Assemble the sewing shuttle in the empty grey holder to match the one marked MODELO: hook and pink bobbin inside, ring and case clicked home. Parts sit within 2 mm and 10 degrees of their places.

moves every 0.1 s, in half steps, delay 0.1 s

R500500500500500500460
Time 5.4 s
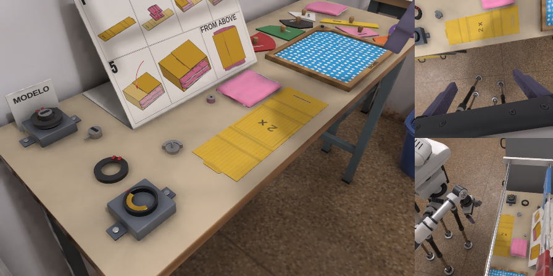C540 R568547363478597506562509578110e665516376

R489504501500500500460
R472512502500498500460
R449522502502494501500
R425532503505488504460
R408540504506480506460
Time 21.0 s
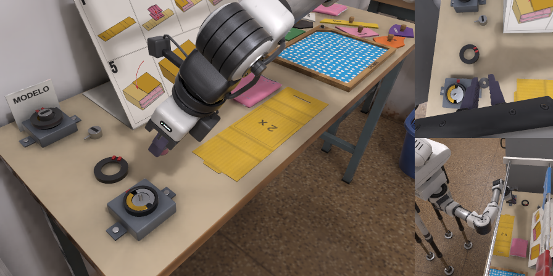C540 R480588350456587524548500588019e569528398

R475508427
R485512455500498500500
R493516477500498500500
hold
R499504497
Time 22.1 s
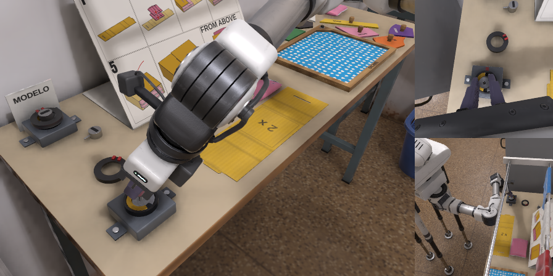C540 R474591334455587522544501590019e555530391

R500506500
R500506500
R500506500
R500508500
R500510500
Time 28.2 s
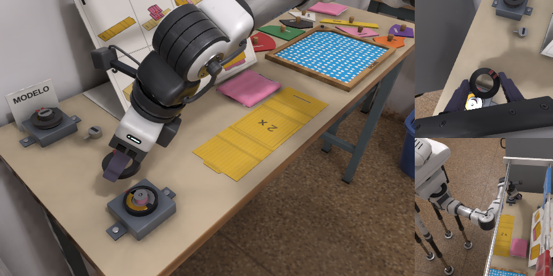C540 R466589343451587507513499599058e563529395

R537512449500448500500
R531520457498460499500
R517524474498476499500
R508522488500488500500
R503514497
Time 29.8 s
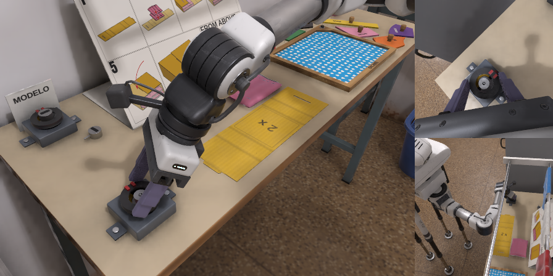C540 R473596333451587488476500597058e569534398

R500510500
R502514501
R502518501
R502522501
R500524500
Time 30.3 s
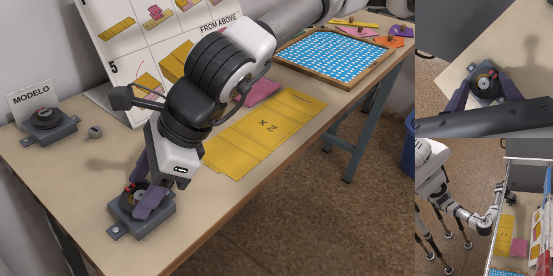C540 R473596333450586488476500597058e569535398

R500522500
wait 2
R500516500
R500510500
R500506500
R500502500
R500500500
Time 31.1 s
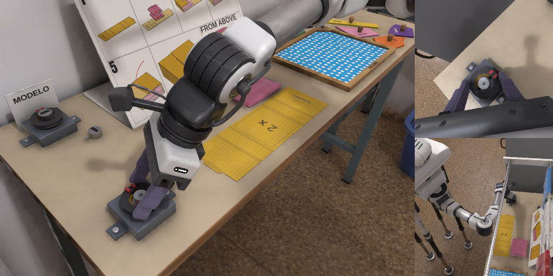C540 R473597333451586488476500597058e569535398

R500498500
hold
R500496500
hold
hold
R500496500500500500510
R500496500500500500509
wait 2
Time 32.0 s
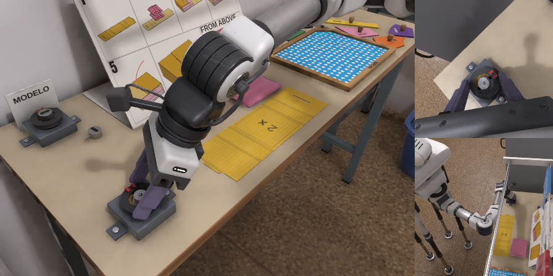C540 R473597333452587488476500597058e569535398

hold
hold
R499494502
R499478504501500498500
R489468520502498494500
R474468542504494489500
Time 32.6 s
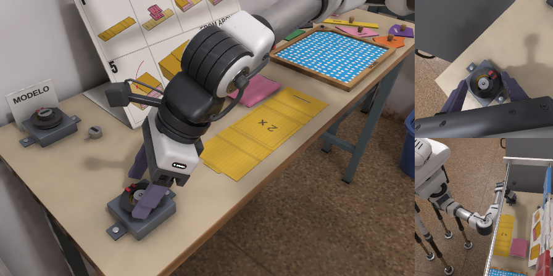C540 R473594334452587488476500597067e569533398

R458476566505490485500
R449486580507488479500
R447494588508486475500
R447498588509486471500
R446500590511484472500
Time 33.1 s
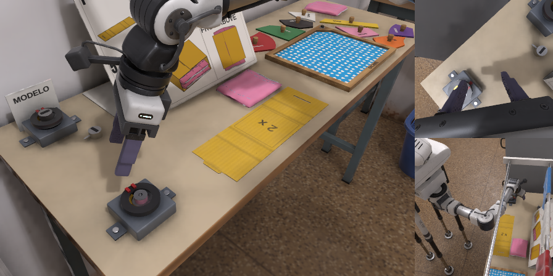C540 R463589350466593489468500595067e563528395

R444500589513484473500
R443504591514484475500
R444508589514486475500
R452522577513488479500
R465536556511490485500
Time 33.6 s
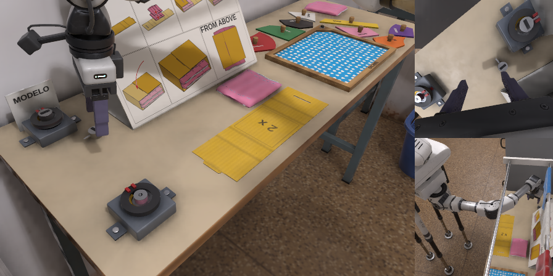C540 R450590372490599495455500589067e545528383

R480544536509492490500
R490538518
R496526505
R499512502503500499500
hold
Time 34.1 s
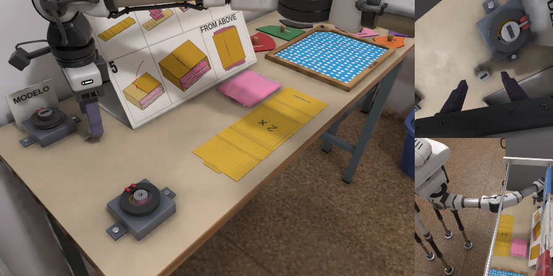C540 R445598380499600499450500587067e535533374

hold
hold
R501514498499500502477
R501526498
R501530498
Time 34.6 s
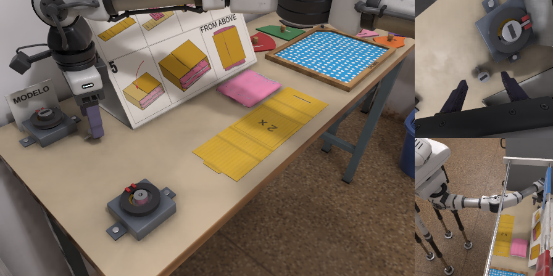C540 R445600380499600500450499587067e535533374

R500520500
R500512500
R500504500
hold
hold
hold
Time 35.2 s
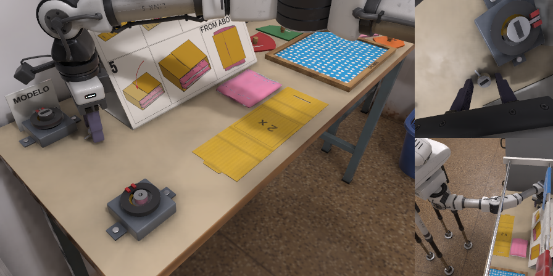C540 R445604380499600500450499587044e535536374

hold
R500500500500500500460
R500500500500500500460
R500500500500500500460
hold
R500500500500500500462
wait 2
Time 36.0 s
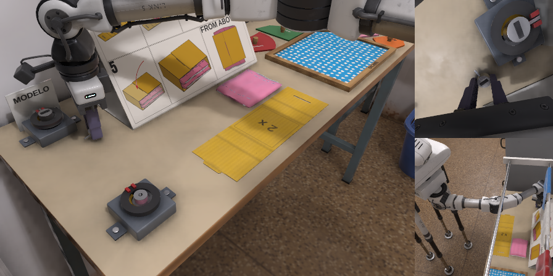C540 R445604380499600500450499587024e535536374

hold
R500490500500502500500
R500474500500506500500
R504454495500518500500
R510436489500534500500
R519432473500550500500
R531444457501560498500
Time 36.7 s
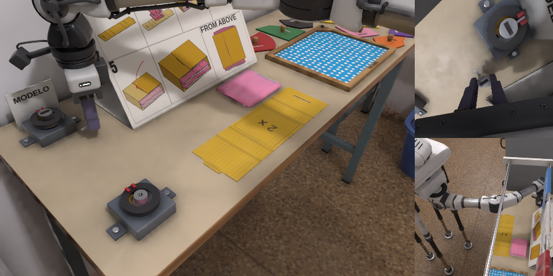C540 R446596379498600500461499592024e536531375

R537464443501564498500
R541482438500564500500
R543494438500566500500
R540500439500566500500
R539500439498566499500
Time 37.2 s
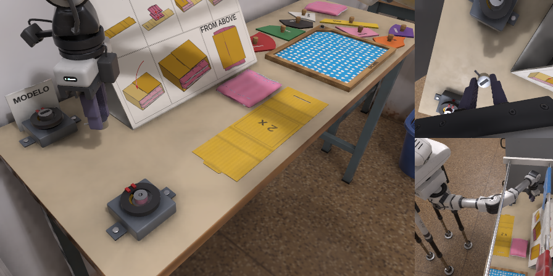C540 R455587365499600501514499599024e543523381

R540500439497566501500
R542500440499566502500
R543502438500566500500
R542502434500564500500
R544502430500564500500
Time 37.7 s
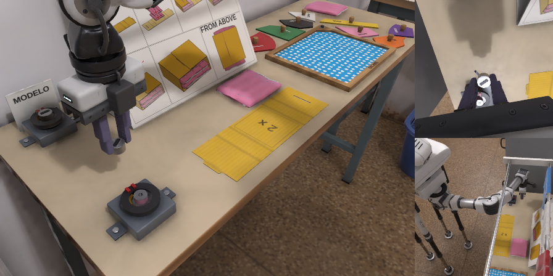C540 R465587350499600500566500575024e547518383

R544506434500556500500
R539510443500546500500
R528516459500532500500
R514518477500518500500
R505516491
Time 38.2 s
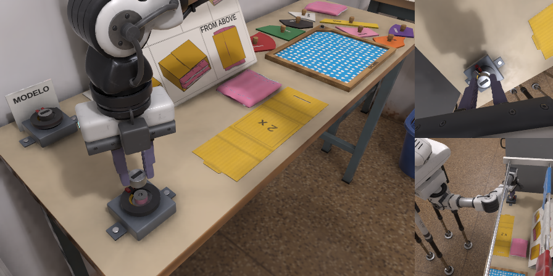C540 R474589335499600501592501540024e548513383

hold
hold
hold
R499504497
R499510496498502499500
R499512496
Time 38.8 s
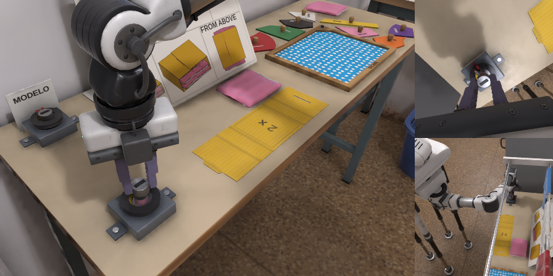C540 R475591333499600501593501537024e547514382

R499508497
R499508497
R500510500
R500512500
R500512500
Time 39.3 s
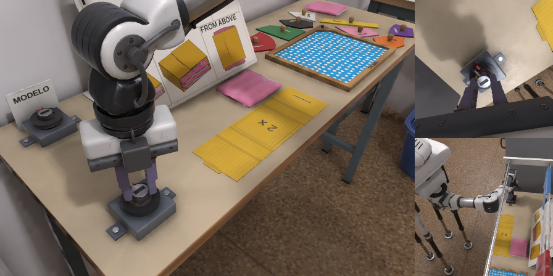C540 R475594333499600500593501536024e547516382

R500512500
R500512500
R502514501
R502518501
R502522501
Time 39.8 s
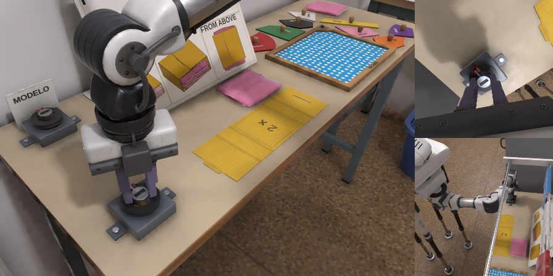C540 R475596333499600500593501536024e546517382

R503522499
hold
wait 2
R503512499
R503508499
R503504499
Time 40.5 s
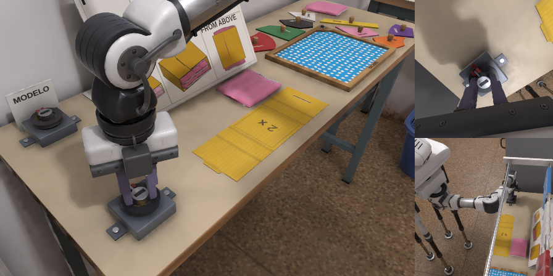C540 R475597333499600500593501536024e546517382

R503502499
R503500499
R503498499
R503496499
hold
hold
R503496499500498500522
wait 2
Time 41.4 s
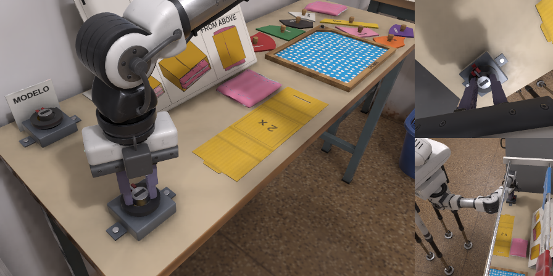C540 R475597333498600500593502536024e546517383

hold
R500496500
R499500502501500498500
R500490500
R503474499
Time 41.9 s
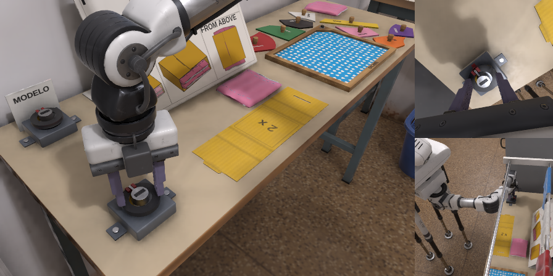C540 R475596333499600500593501537046e546517383

R506452500502500507500
R513434498502500520500
R527422496503500528500e560458528
R539424496504500535500e574476538
R546434494504500535500e579482540
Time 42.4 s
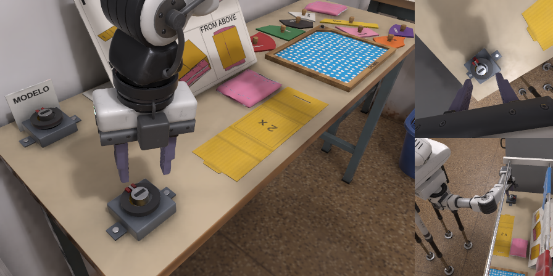C540 R479581332485599503592513537046e554509385

R549442493504500533500e574496538
R544452493504500527500e559508532
R533466496501500517500
R520480498501500509500
hold
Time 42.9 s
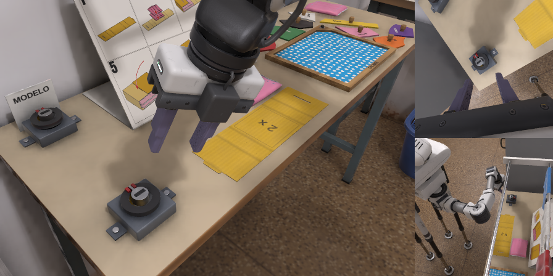C540 R489569331463593505587533537046e570508394

R503498499
hold
hold
hold
hold
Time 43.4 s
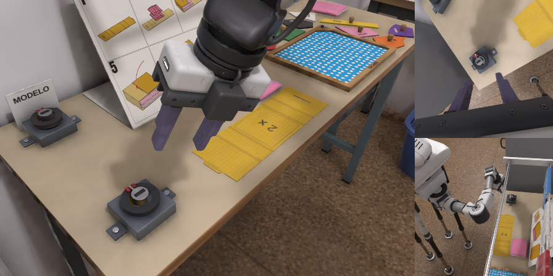C540 R490568331462592506587533538046e571507394

hold
hold
hold
hold
hold
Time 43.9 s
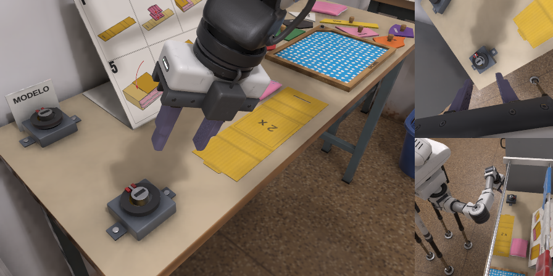C540 R490568331462592506587533538046e571507394

done
